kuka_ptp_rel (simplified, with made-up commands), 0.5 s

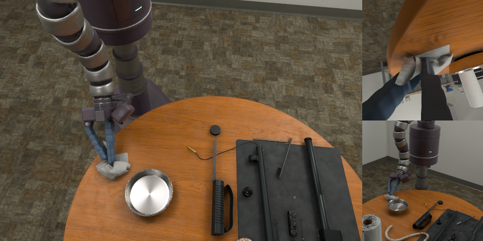R joints 33 33 11 27 -20 -27 1, 482 -350 21, 68 -43 -59, 60 79 12, 2. Torso joints 377. Camera 908 -385 873, -40 33 -86, 62 79 1

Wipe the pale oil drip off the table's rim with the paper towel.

PTP_REL {A1 0.37, A2 0.00, A3 0.58, A4 -1.38, A5 0.27, A6 1.63, A7 2.56}
GRIP(0.1)
